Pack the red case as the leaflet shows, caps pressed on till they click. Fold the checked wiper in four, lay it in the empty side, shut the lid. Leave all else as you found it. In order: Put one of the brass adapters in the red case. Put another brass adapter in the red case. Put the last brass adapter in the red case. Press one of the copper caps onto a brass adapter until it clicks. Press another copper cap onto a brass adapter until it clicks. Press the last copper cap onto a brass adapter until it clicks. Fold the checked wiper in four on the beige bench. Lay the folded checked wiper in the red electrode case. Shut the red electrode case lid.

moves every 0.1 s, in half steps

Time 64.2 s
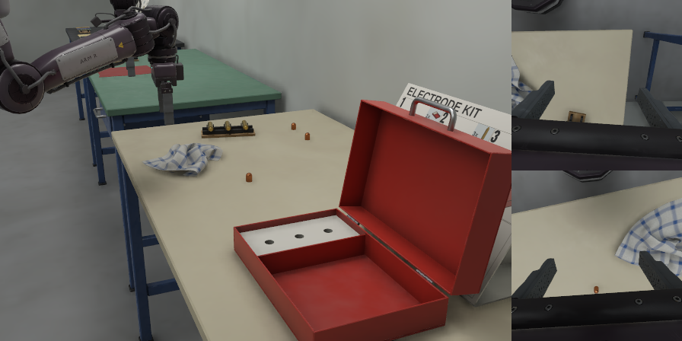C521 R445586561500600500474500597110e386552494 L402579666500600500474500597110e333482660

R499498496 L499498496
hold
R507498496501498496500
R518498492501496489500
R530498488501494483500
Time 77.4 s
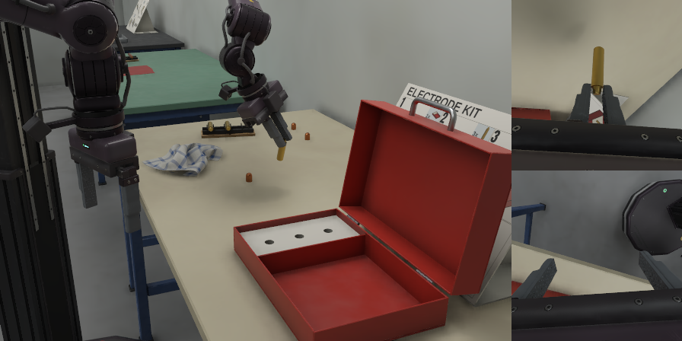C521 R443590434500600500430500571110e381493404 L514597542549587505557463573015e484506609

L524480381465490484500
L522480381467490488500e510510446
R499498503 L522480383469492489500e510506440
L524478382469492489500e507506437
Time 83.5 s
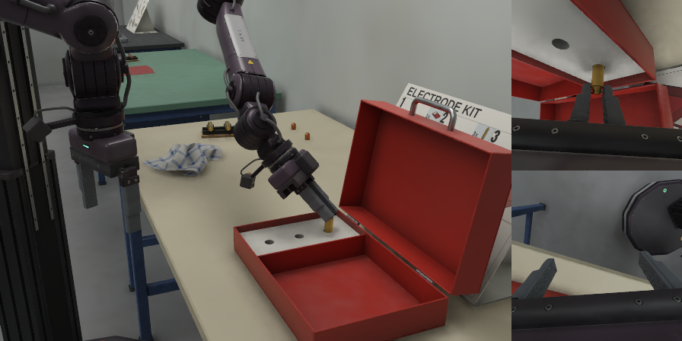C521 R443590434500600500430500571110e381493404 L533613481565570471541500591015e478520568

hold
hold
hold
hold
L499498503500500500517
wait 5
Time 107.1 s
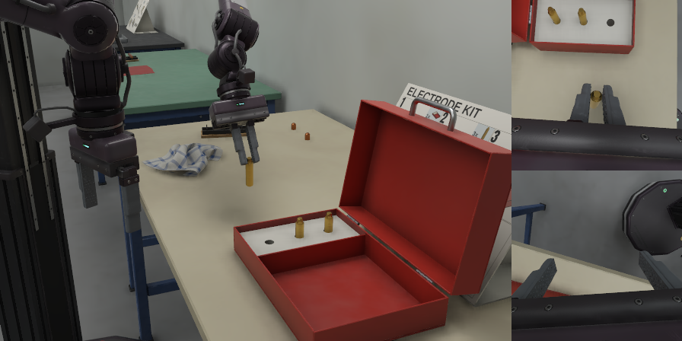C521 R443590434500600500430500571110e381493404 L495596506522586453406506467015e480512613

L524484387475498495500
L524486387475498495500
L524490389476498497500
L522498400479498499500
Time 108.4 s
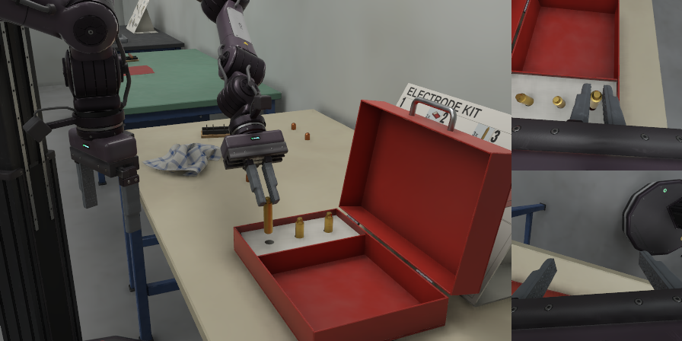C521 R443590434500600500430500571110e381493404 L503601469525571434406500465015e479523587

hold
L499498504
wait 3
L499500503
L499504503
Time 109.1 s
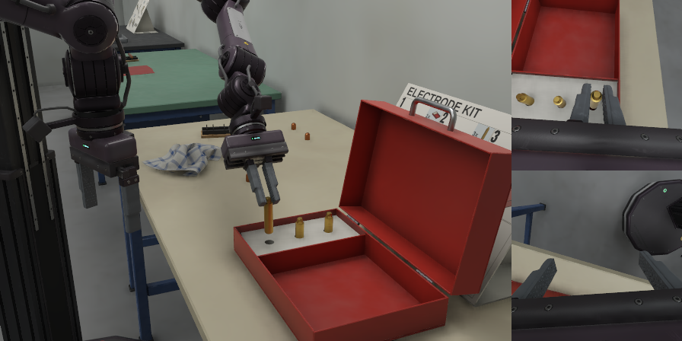C521 R443590434500600500430500571110e381493404 L503601470525571434406500465015e479523587

L499508503497500499500
L499508503
L499508503
L497508503
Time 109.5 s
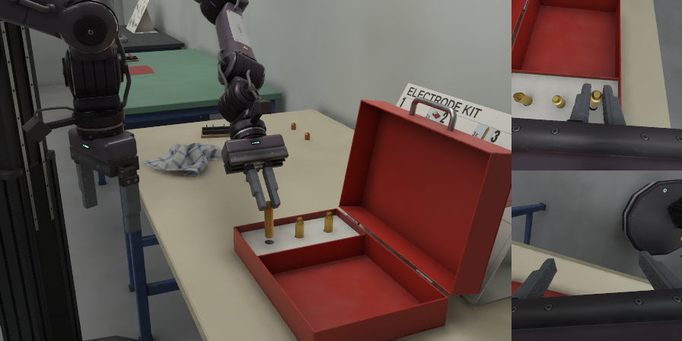C521 R443590434500600500430500571110e381493404 L503603470525570434406500465015e478524586

L497510503
L499510503499498498500
L499508503
L499508503
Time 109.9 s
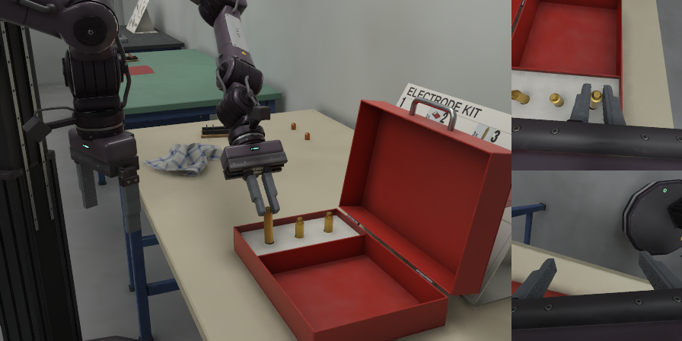C521 R443590434500600500430500571110e381493404 L503606470526570434407500464015e477525586

L499508503
L499510503
L499510503
L499508503
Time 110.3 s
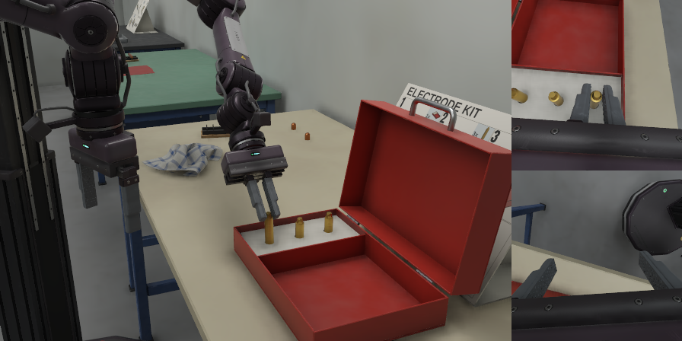C521 R443590434500600500430500571110e381493404 L503609470526570434407501464015e477526585

L497508503
L497508503
L499508503
L499508503
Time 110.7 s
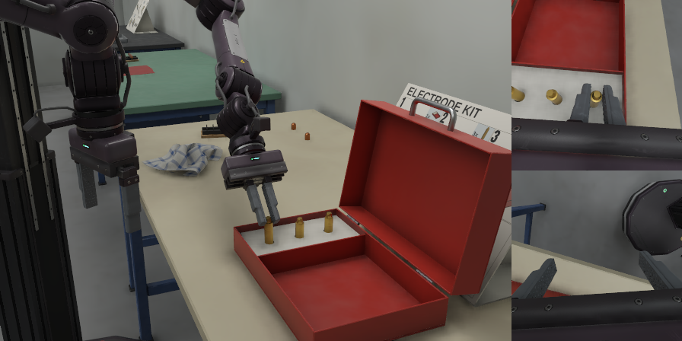C521 R443590434500600500430500571110e381493404 L503611470526570434407500464015e476527584

L499510503
L499510503
L499508503
L497508503
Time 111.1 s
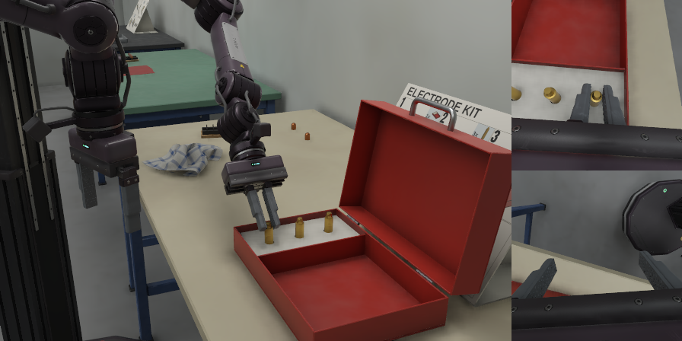C521 R443590434500600500430500571110e381493404 L503613470526570434407500464015e475528583

hold
L497502503
hold
hold
L499498503500500500500
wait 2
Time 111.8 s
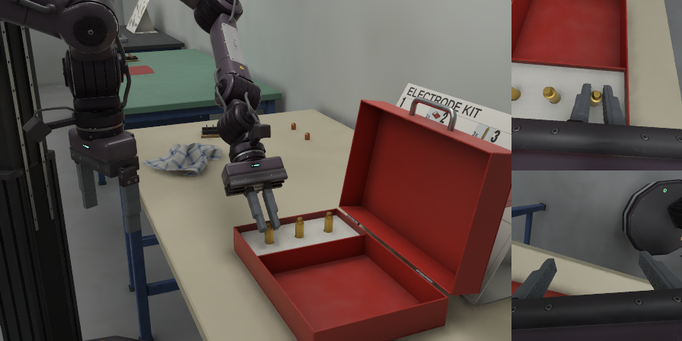C521 R443590434500600500430500571110e381493404 L503614470526570433407501464015e475528583

hold
L499498503500500500519
hold
hold
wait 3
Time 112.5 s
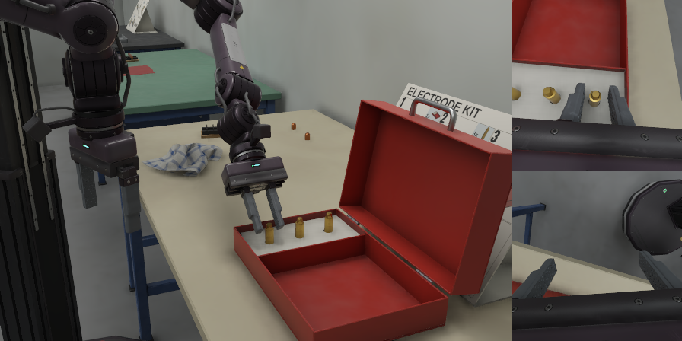C521 R443590434500600500430500571110e381493404 L503614470526570434407501464034e475528582

hold
hold
L497490505
L496464512
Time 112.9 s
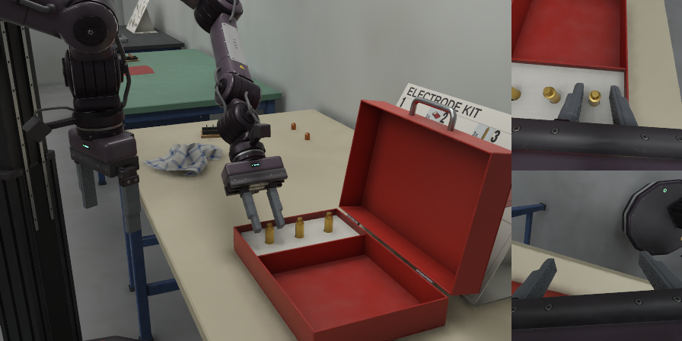C521 R443590434500600500430500571110e381493404 L503613470526570434407501464034e475528583

L492446528500502500506
L491454562504506501500
L489472594509512501500
L487488614511514501500
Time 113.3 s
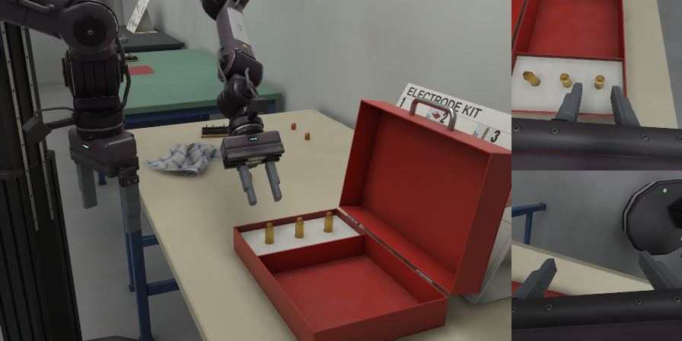C521 R443590434500600500430500571110e381493404 L501604482523572435405502468040e479521597

L485502621513516500500
L484508623515518501500
L484510625518520503500
L484510625518522503500
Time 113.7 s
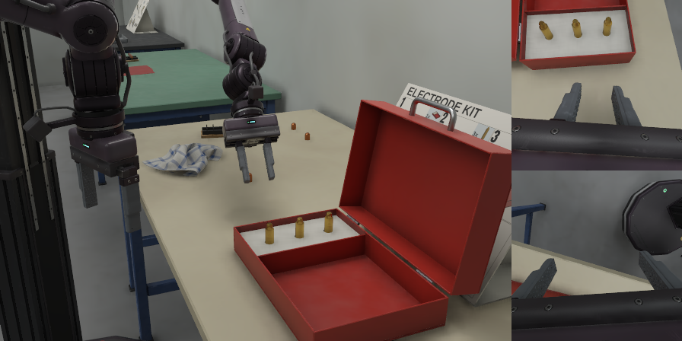C521 R443590434500600500430500571110e381493404 L498605509514580441402504481040e478513616

L484510625516524503500
L484510625516524503500
L485508627516524503500
L483508628514522504500
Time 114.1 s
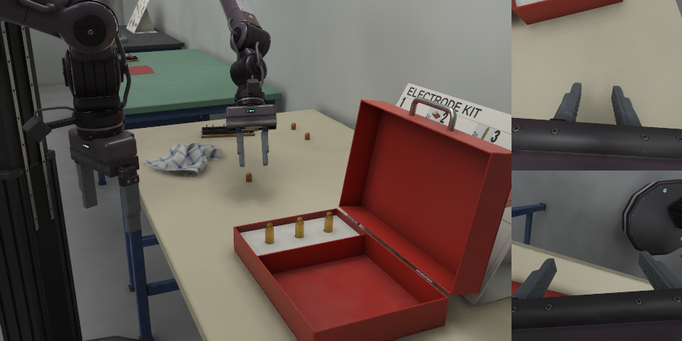C521 R443590434500600500430500571110e381493404 L495607537503586450400503500040e473504631

L486508623511520503500
L486512618509518503500
L488514603509514503500
L490528577507510502500
